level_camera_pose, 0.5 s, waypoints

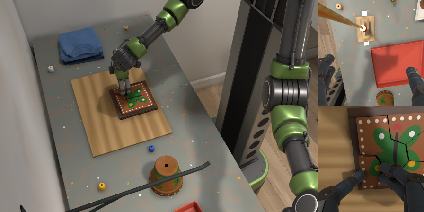R -151 1114 1009, 0 100 -1, 39 0 -92, 25, tips 0 -19 145, 12 24 147, -12 22 147. L 243 906 268, -2 100 0, -98 -2 -22, 126, tips 0 75 145, 12 -74 147, -12 -74 147. Base. Camera 1164, 0 77 63, 100 0 0
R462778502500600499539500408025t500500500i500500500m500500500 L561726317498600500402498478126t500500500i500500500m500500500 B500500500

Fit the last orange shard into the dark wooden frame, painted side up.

R463779502500600499539499408010t500520490i500483494m500482494
